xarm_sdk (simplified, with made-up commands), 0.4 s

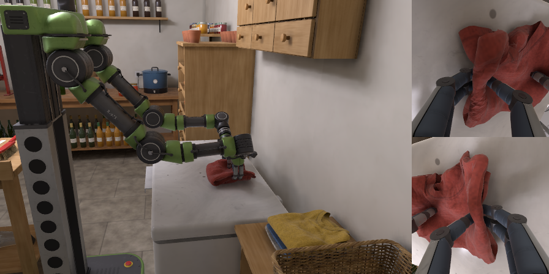R 685 -107 899, 7 29 -95, 3 -96 -29, 3, tips 0 -12 146, 12 8 147, -12 7 147. L 682 29 886, 5 -35 -93, -1 -93 35, 4, tips 0 14 145, 12 -7 148, -12 -8 146. Base. Camera 374 -1263 1484, 14 94 -32, 99 -15 1
right.set_servo_cartesian([685.4, -106.8, 899.3, -163.1, -4.2, 0.7])
right.set_gripper_position(18)
right.move_thumb(0.0, -12.3, 146.0)
right.move_index(11.5, 8.1, 146.6)
right.move_middle(-11.5, 6.8, 147.4)
left.set_servo_cartesian([682.3, 28.9, 886.4, 159.2, -2.7, 0.6])
left.set_gripper_position(27)
left.move_thumb(0.0, 13.7, 145.4)
left.move_index(11.5, -6.8, 147.5)
left.move_middle(-11.5, -8.0, 146.3)
base.move(0.0, 0.0, 0.0)

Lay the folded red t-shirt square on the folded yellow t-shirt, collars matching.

right.set_servo_cartesian([685.3, -106.3, 929.2, -165.0, -4.2, 1.0])
right.set_gripper_position(0)
right.move_thumb(0.0, 17.9, 127.8)
right.move_index(11.5, -14.4, 134.5)
right.move_middle(-11.5, -17.5, 133.8)
left.set_servo_cartesian([681.7, 29.1, 913.2, 164.1, -4.5, 0.6])
left.set_gripper_position(0)
left.move_thumb(0.0, -14.9, 129.3)
left.move_index(11.5, 17.5, 133.9)
left.move_middle(-11.5, 13.4, 134.9)
